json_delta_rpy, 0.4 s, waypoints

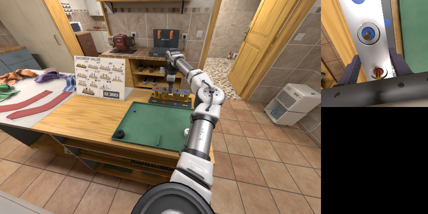R 897 113 968, 2 -1 -100, -100 -4 -1, 57. Base. Camera 251 21 1380, 72 19 -67, 25 -97 0

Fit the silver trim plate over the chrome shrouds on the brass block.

{"arm": {"position": {"x": 0.1, "y": -0.8, "z": -7.2}, "grip": 0.43}, "base": {"forward": -0.1, "left": 0.0, "turn_left": 0.0}}
